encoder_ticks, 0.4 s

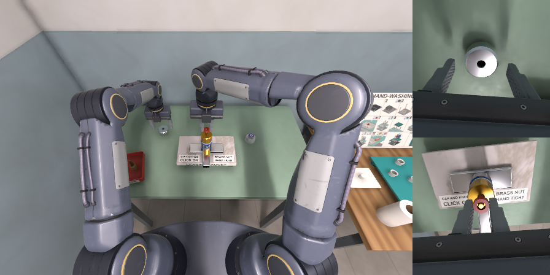R joints -21 41 16 80 -28 74 46, 482 -2 194, 0 0 -100, -2 -100 0, 23. L joints -5 56 -11 62 -12 62 5, 619 221 49, 0 -1 -100, 1 -100 1, 76. Torso joints 505. Base. Head 0 52. Camera 49 0 691, 61 0 -79, 0 -100 0
1808,2513,2225,2956,1733,2893,2571,23,1995,2690,1926,2752,1908,2754,2105,76,505,0,0,2048,2047,2640

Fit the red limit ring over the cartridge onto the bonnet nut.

1810,2516,2223,2963,1731,2882,2572,18,2000,2702,1926,2754,1908,2740,2105,76,505,0,0,2048,2046,2639
